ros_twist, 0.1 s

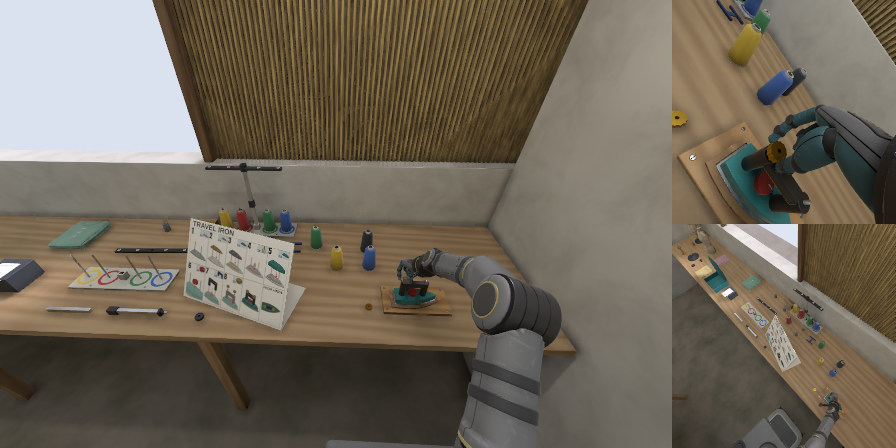R 629 -52 900, 2 0 -100, 97 26 2, 2, tips -1 29 104, 26 50 105, 5 38 58. Base. Camera 27 162 1575, 80 3 -59, 4 -100 0

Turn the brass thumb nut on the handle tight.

twist: {linear: {x: 0.000, y: 0.000, z: 0.000}, angular: {x: 0.00, y: 0.00, z: 0.00}}
gripper: {position: 0.000}
thumb: {thumb_x: 0.000, thumb_y: 0.000, thumb_z: 0.000}
index: {index_x: 0.000, index_y: 0.000, index_z: 0.000}
middle: {middle_x: 0.000, middle_y: 0.000, middle_z: 0.000}
cmd_vel: {linear: {x: 0.000, y: 0.000}, angular: {z: 0.00}}
